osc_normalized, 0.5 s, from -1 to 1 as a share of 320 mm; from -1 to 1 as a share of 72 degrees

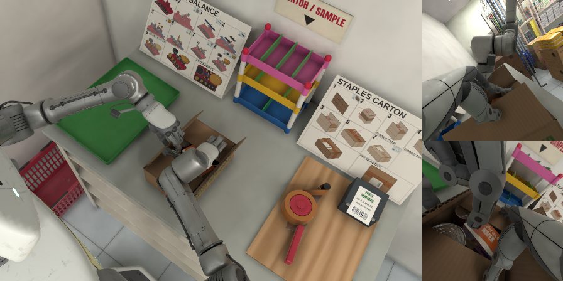R 576 52 912, -2 10 -100, 100 8 -1, 104, tips 6 -39 114, 25 142 111, 6 144 112, -11 143 108. L 524 130 1004, 2 -36 -93, -4 93 -36, 25, tips 14 -21 134, 17 -78 135, 7 -47 80, -11 -43 71. Base. Camera 123 -284 2024, 42 28 -86, 64 -76 6

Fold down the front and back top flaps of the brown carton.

[0.000, 0.000, 0.000, 0.000, 0.000, 0.000, -1.00, 0.000, 0.000, 0.000, 0.000, 0.000, 0.000, -0.001, -0.004, 0.000, 0.000, 0.000, 0.000, -0.009, -0.061, -0.074, -0.343, -0.014, 0.002, 0.61, 0.000, -0.007, -0.003, 0.000, 0.000, 0.000, 0.000, 0.000, 0.000, 0.000, 0.000, 0.000, 0.000, 0.000, 0.000]
